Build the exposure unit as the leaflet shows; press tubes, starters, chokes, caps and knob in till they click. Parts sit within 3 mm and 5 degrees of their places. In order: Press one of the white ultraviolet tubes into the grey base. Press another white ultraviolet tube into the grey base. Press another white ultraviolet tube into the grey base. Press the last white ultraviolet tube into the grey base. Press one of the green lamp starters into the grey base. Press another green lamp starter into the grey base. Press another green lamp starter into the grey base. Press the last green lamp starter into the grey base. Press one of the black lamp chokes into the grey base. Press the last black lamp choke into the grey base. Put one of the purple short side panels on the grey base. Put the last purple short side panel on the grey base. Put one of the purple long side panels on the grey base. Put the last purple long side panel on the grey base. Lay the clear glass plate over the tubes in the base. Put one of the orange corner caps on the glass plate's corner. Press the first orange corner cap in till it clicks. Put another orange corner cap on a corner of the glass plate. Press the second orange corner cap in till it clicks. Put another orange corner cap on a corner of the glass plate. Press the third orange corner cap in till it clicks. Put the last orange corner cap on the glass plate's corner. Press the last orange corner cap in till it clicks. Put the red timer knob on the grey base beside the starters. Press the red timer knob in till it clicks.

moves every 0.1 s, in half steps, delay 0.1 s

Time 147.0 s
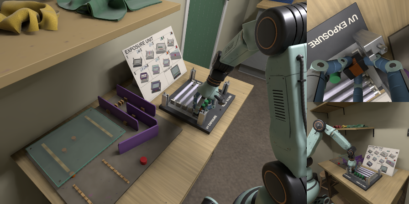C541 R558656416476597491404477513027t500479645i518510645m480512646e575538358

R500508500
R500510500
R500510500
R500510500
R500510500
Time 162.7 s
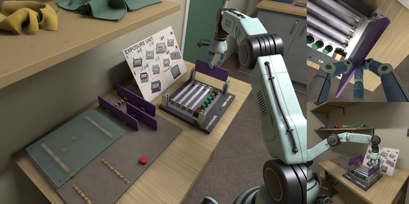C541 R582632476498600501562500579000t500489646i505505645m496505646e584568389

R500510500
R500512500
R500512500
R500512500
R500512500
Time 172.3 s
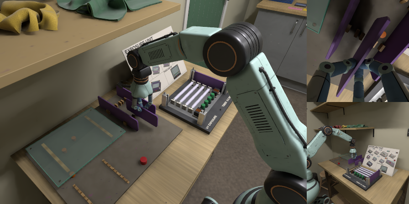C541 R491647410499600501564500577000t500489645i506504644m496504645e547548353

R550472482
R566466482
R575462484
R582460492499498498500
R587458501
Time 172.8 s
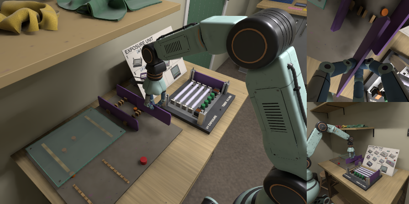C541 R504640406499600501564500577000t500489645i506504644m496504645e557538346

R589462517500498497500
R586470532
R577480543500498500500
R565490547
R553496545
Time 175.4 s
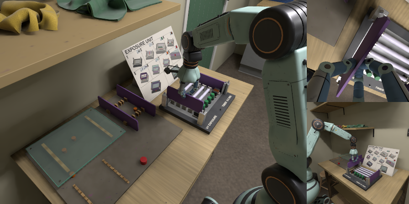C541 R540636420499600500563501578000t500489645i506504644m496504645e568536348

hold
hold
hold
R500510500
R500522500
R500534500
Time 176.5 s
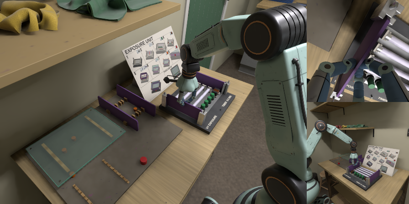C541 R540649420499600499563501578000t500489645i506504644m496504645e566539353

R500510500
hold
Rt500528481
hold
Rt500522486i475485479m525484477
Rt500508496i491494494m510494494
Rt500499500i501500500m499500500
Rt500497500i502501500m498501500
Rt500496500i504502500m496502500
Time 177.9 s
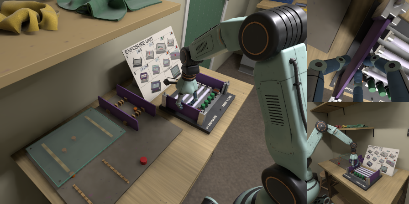C541 R540651420499600500563501578027t500476646i517510646m483511646e565539354

Ri502501501
hold
R500496500
R500482500
R497468500
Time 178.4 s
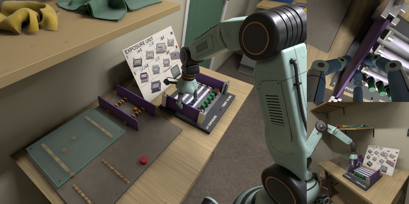C541 R540650420499600500563501578028t500478647i519511647m481511646e565539354

R487464500
R473466502
R454470504
R434476505
R416486505
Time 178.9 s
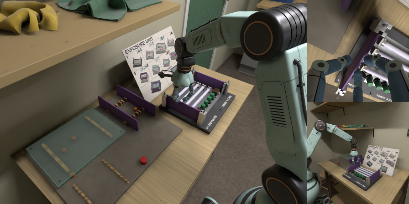C541 R532641421499600500563501578028t500478647i519511647m481511646e565538351

R403492505
R396496503501502502500
R393500500501502502500
R395504496
R396506493
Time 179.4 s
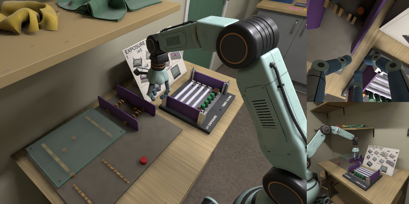C541 R508639422499600500563500577028t500478647i519511647m481511646e554545356

R396508490
R398510486
R401510484
R405510483
R418510485501500502500
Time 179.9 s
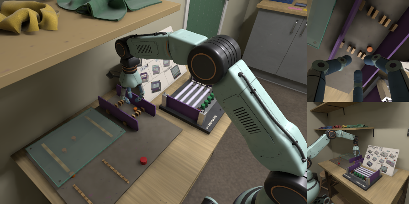C541 R479641419499600500563500577028t500478647i519511647m481511646e539559360

R432512486
R450510490
R465508492
R482504497500502500500
hold
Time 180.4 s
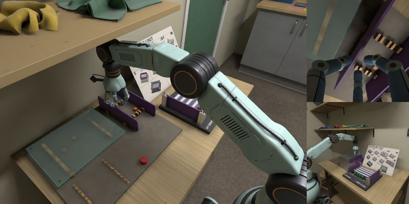C541 R463644416499600501563500577028t500478647i519511647m481511646e529571361

hold
hold
hold
R500514500500498500500
R498526501
R498532501
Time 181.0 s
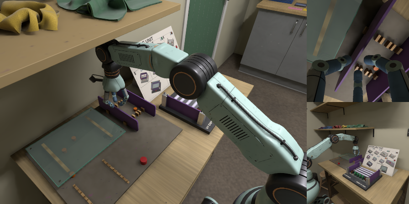C541 R462645416499600501564500577028t500478647i519511647m481511646e529572361

R500530500502500499500
R500526500
R500520500
R500512500
hold
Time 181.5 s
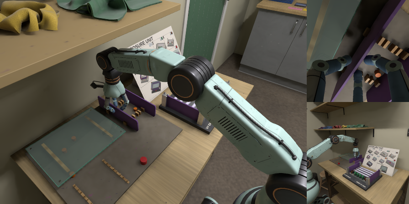C541 R462652416500600501563499577028t500478647i519511647m481511646e528574361

hold
hold
Rt500506500i496497500m504497500
hold
Rt500506500i495497500m504497500
Rt500506500i495498500m504498500
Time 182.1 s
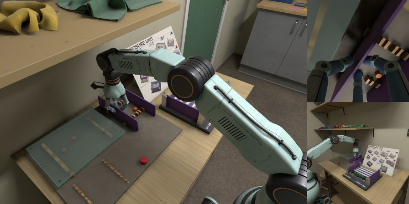C541 R462653416500600501563499577020t500483647i516509647m484509647e528574361

Rt500506500i495498500m504498500
Rt500506500i495497500m504498500
Rt500501500i495497500m505497500
Rt500500499i495496499m500499500
Ri494496499
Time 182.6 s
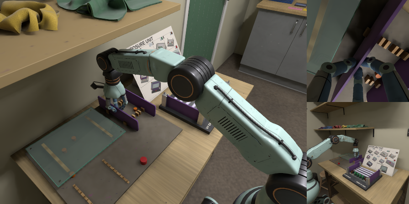C541 R462653416500600501563499577009t500487648i510507648m489507647e528574361

Ri494496499
Rt500514493i486491490m516491491
Rt500526485i474483477m529483478
Rt500533477i469479466m534480468
Rt500531478i470479468
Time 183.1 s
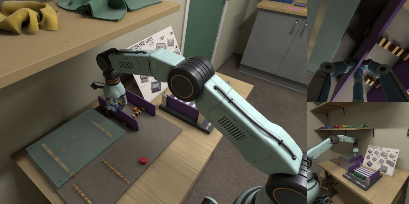C541 R462653416500600501563499577001t500489646i504505646m493505645e528575361

hold
Rt500530479i469479467
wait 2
R500478500
R504458499500498500500
R516462492500490500500
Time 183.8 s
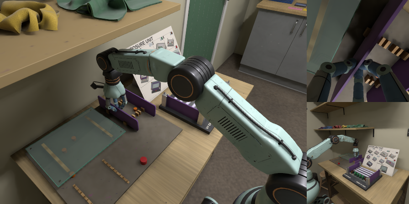C541 R462653416500600501563499577000t500489646i504505645m494505645e528574361

R533478483500480500500
R557480471500474500500
R579474461500472500500
R592468458500470500500
R596468459499470498500
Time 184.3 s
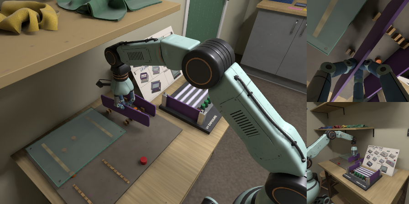C541 R474644410499600501548499588000t500490646i504505645m494505645e537557355

R599466462499470498500
R600466467499472498500
R602464473499470498500
R600466477499468498500
R602466485500466497500
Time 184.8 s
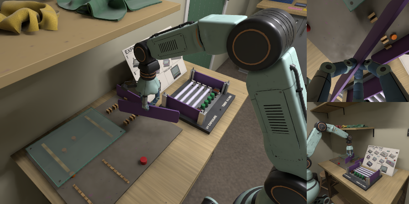C541 R501635400499600501522499598000t500490646i504505645m494505645e556537343

R603466493500466497500
R603466503497466497500
R601470510497466497500
R599474519499464498500
R601478531500464497500
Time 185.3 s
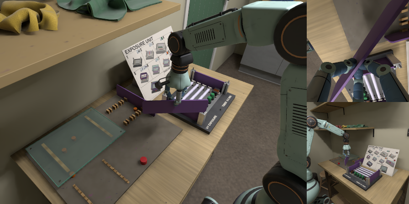C541 R528626398499600501490499599000t500490646i504505645m494505645e571528332

R598484540500464497500
R593490550500462497500
R590496558500462497500
R586502564499464498500
R583508569500464500500
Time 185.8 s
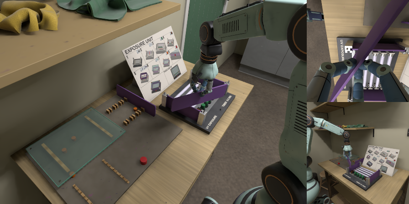C541 R554623409500600501456499590000t500490646i504505645m494505645e576527331

R581514573502464499500
R573520569502468499500
R565524566500470497500
R549524553500474497500
R535522539502478499500
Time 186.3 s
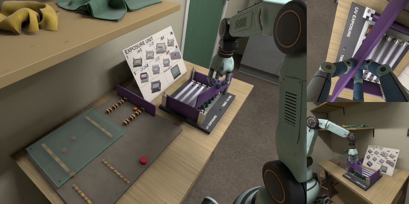C541 R575627427500600500430500572000t500490646i504505645m494505645e577532347

R521516522502482499500
R510512510502488499500
R503506503502494499500
hold
hold
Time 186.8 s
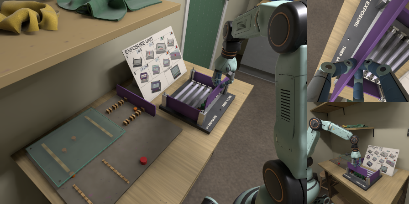C541 R580631432501600501421500561000t500490646i504505645m494505645e579535352

R496500498499498498500
R495500497497496500500
R496502498
R498504501
R500506500
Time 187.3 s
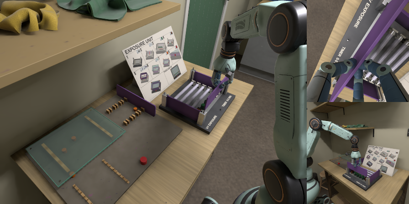C541 R579631432501600500419501559000t500490646i504505645m494505645e578535353

R500508500
R500510500
R500512500
R500512500
R500512500
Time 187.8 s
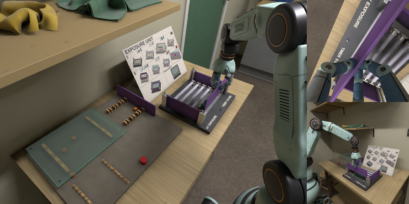C541 R579633432501600500420501559000t500490646i504505645m494505645e578536354

R500510500
R500508500
hold
R499502498
hold
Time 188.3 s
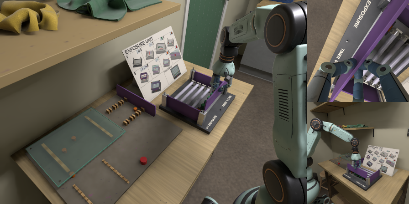C541 R579636432501600500419501559000t500490646i504505645m494505645e578536355

hold
R499510498
R499522498
R497536497
R496544495
R495550494i470479468
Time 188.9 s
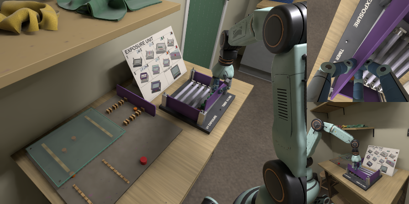C541 R580640433501600500419501559000t500490646i503505645m494505644e578537356

R496560495497500500500
R497554497m531480470
R499546498
R499536498
hold
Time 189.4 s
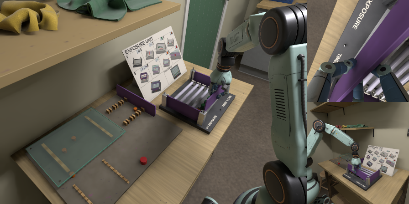C541 R579647432501600500419501559000t500490646i503505645m494505644e578539359

hold
R499516498
R499508498
R499502498500500500500
R499496498504500499500
R499490498506500498500
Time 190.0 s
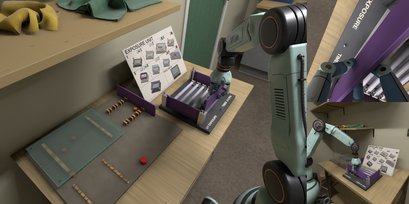C541 R579647432502600500419501559000t500490646i503505645m494505644e578539359

R499486498509500495500
R497484497511500494500
R497484497509500495500
R499488498507500496500
R500490500506500495500
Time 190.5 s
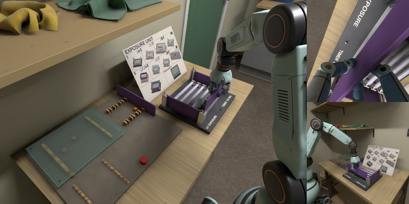C541 R579643432505600508419500559000t500490646i503505645m494505644e577536354

R500492500
hold
R500500500
hold
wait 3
R503500500503500500500
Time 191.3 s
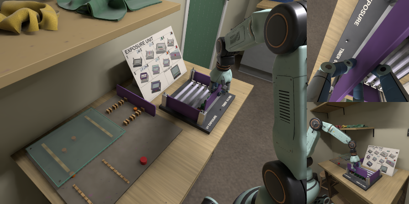C541 R579642432507599510419500559000t500490646i503505645m494505644e577535352

hold
R502502499
R499506498
R500510500
R500510500
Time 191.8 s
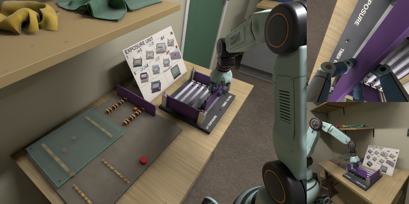C541 R579643432507599511419499559000t500490646i503505645m494505644e577535352

R500508500
hold
hold
hold
R500510500
R500522500
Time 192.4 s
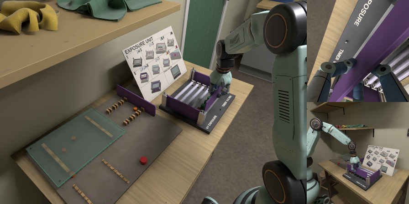C541 R579645432507599511419499559000t500490646i503505645m494505644e576535352

R500532500
R500538500
R500538500
R502534499
R500528500
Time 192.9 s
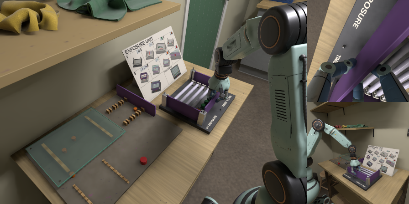C541 R579653432507599511419499559000t500490646i503505645m494505644e576538357

R499520498
R500510500
R500502500
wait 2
Rt500516491i483488486m518489487
Rt500501500i499500500m501500500
Rt500498500i502501500m498501500
Rt500496500i503501500m497501500
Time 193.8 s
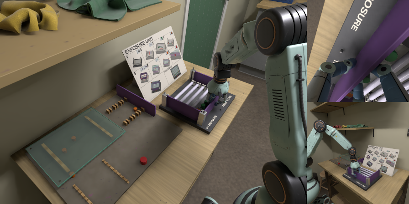C541 R579658432507599511419499559001t500489646i504506645m494506645e576539359

R500502500t500490500i511505500m491504500
Rt500489500i512504501
Rt500494500i511504501m492503501
Ri506501500
Ri503500500m497501501
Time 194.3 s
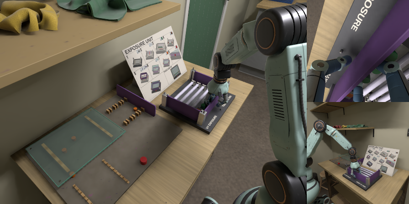C541 R579658432507599511419499559025t500477646i516511646m484510645e576539359

hold
hold
hold
R500490500
R500472500
R500456500
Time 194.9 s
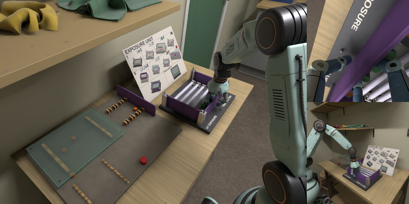C541 R579657432507599511419499559028t500478646i519511646m481511646e576539359

R500446500
R497452500500496500500
R489468499497486500500
R472476497496474498500
R453474497496466498500
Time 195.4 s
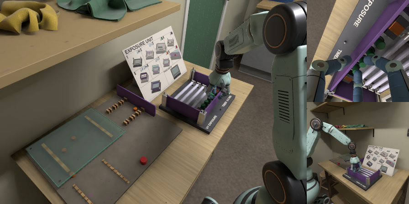C541 R578645431507599511415500553028t500478646i519511646m481511646e576535353

R435470497496464498500
R421470498494462499500
R412474500494462499500
R406480503496464498500
R402486504496464498500
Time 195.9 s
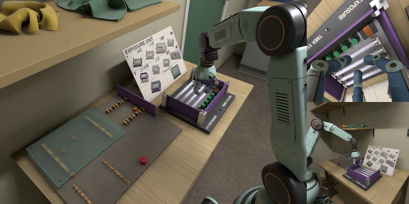C541 R558637431505599509402503521028t500478646i519511646m481511646e572535351

R399492503494462499500
R397496505496462501500
R394500507496462501500
R394504507496464501500
R395510509496464501500
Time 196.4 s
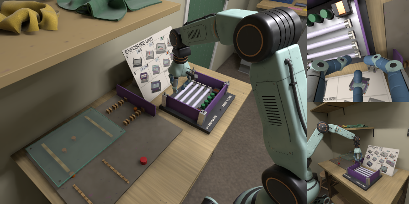C541 R530636432504600506401505485028t500478646i519511646m481511646e563541355

R395512509497462503500
R398514509498462501500
R401516509498464501500
R403518508497464503500
R410518507497462503500
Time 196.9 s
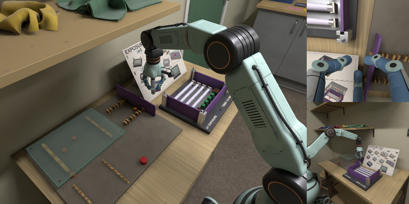C541 R502639435502600504412504452028t500478646i519511646m481511646e550554363

R420518507497462503500
R434516505498466501500
R453514503498472501500
R472510500498478501500
R486508501500484503500
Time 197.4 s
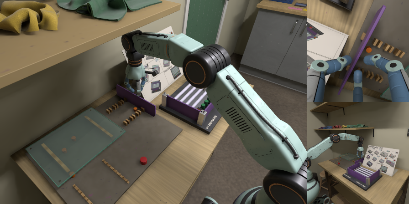C541 R484643436501600502431502428028t500478646i519511646m481511646e539569369

R494504502500490503500
hold
R500500500
R500500500500500500500
hold
R500500500
R500506500
